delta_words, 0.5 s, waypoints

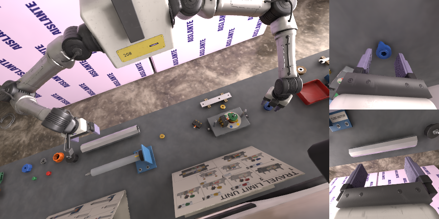R -477 628 215, 0 100 0, -96 0 -29, 94. L 415 811 382, 0 100 0, 78 0 -63, 57. Base. Camera 851, -16 89 44, 98 18 0

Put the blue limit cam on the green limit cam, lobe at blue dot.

L left 1 down 24 tipaway 0 close 40 B500500500
